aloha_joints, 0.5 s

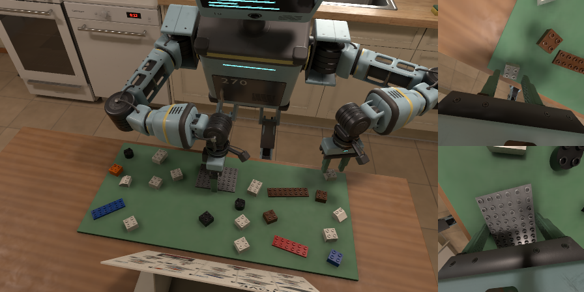R joints 105 23 -81 110 77 -98 -6, 439 -55 23, 0 0 -100, 100 0 0, 95. L joints 120 74 -93 136 -93 88 -102, 365 308 55, -1 1 -100, 28 -96 -1, 46. Torso joints 351. Base. Camera 1080 52 843, -68 -11 -72, -17 99 1
[2.101, 1.286, -1.631, 2.365, -1.620, 1.532, -1.778, 0.42, 1.827, 0.405, -1.410, 1.914, 1.337, -1.703, -0.098, 0.86, 0.351, 0.000, 0.000, 0.000]

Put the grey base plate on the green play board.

[2.101, 1.287, -1.631, 2.365, -1.620, 1.533, -1.778, 0.42, 1.827, 0.405, -1.410, 1.914, 1.336, -1.703, -0.098, 1.00, 0.351, 0.000, 0.000, 0.000]
